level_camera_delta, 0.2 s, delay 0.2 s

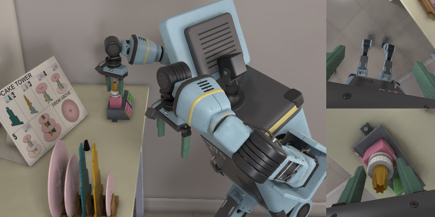R -207 969 1789, 0 100 0, -89 0 46, 50. L 31 751 1076, 0 100 0, -54 0 84, 110. Base. Camera 1096, 0 51 86, 100 0 0

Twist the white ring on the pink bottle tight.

R500500500500501500485 L500500500
